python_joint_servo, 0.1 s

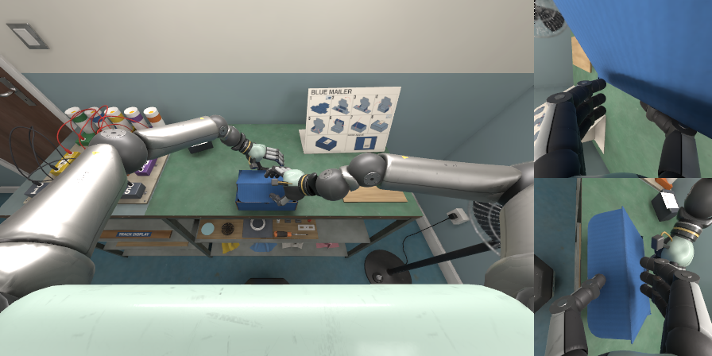R joints 72 52 -92 133 -36 -33 137, 463 -23 165, 44 58 -69, 85 -1 53, 50, tips 0 -35 145, 23 33 146, 0 33 147, -23 33 146. L joints 77 19 -102 60 -38 38 52, 615 -39 77, -12 -76 -64, -5 65 -76, 50, tips 0 35 145, 23 -33 147, 0 -33 146, -23 -33 146. Torso joints 784. Base. Head 0 54. Camera 129 -1 680, 58 0 -82, 0 -100 0
right.servo_j([1.248, 0.911, -1.598, 2.329, -0.625, -0.583, 2.387])
right.gripper.move(0.050)
right.move_thumb(0.000, -0.035, 0.145)
right.move_index(0.023, 0.033, 0.146)
right.move_middle(0.000, 0.033, 0.147)
right.move_ring(-0.023, 0.033, 0.146)
left.servo_j([1.337, 0.340, -1.781, 1.052, -0.659, 0.660, 0.901])
left.gripper.move(0.050)
left.move_thumb(0.000, 0.035, 0.145)
left.move_index(0.023, -0.033, 0.147)
left.move_middle(0.000, -0.033, 0.146)
left.move_ring(-0.023, -0.033, 0.146)
torso.move(0.784)
base.move(0.000, 0.000, 0.000)
head.move(-0.001, 0.949)

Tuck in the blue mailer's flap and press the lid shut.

right.servo_j([1.112, 0.938, -1.627, 2.325, -0.342, -0.706, 2.035])
right.move_index(0.023, 0.032, 0.146)
right.move_middle(0.000, 0.033, 0.146)
left.servo_j([1.333, 0.347, -1.777, 1.066, -0.659, 0.651, 0.902])
left.move_index(0.023, -0.032, 0.146)
left.move_middle(0.000, -0.032, 0.146)
left.move_ring(-0.023, -0.032, 0.147)
